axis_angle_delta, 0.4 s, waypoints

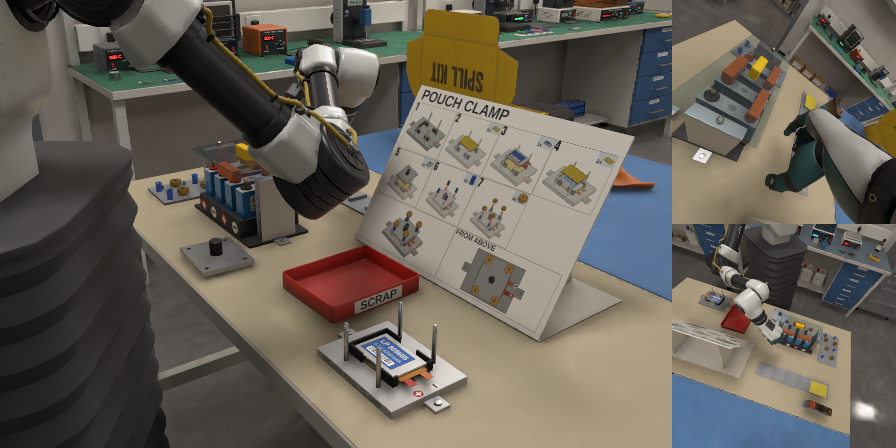R 481 -373 111, 0 0 -100, 87 50 0, 46, tips 15 5 125, 15 88 125, 6 43 74, -10 41 66, -21 39 59. Base. Camera -708 -437 514, 92 3 -40, 3 -100 -1

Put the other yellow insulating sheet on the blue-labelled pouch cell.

position: 0.0 -0.1 0.0; thumb: 0.0 0.0 -0.1; index: 0.0 0.0 0.0; middle: 0.0 0.0 0.0; ring: 0.0 0.0 -0.1; little: 0.0 0.0 0.0
base: 8.7 5.8 -1.9
